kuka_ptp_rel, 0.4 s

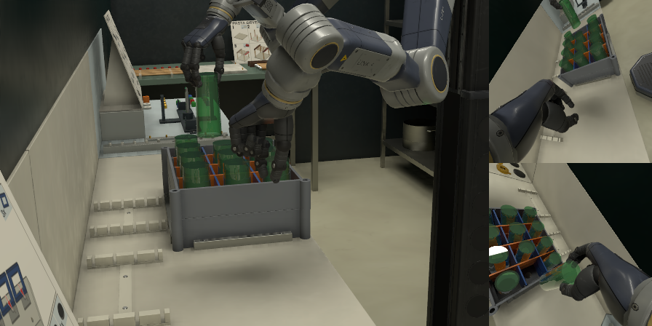R joints 33 51 -67 103 40 -81 18, 499 -56 261, 0 0 -100, 84 54 0, 42, tips 15 18 124, 24 75 125, 7 74 125, -10 43 56, -22 42 51. L joints 53 49 -16 56 51 -109 -93, 465 456 192, 0 0 -100, -42 91 0, 5, tips 15 -32 124, 16 -61 125, 6 -43 74, -10 -40 66, -21 -39 60. Torso joints 722. Base. Camera 653 1382 475, -15 -95 -27, -99 17 -3

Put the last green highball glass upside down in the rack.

R: PTP_REL {A1 -6.39, A2 0.07, A3 -1.37, A4 -1.34, A5 -0.32, A6 1.91, A7 0.13}
R: GRIP(27.5)
L: PTP_REL {A1 -0.01, A2 -0.08, A3 0.00, A4 0.19, A5 -0.01, A6 -0.04, A7 0.09}
L: GRIP(5.1)
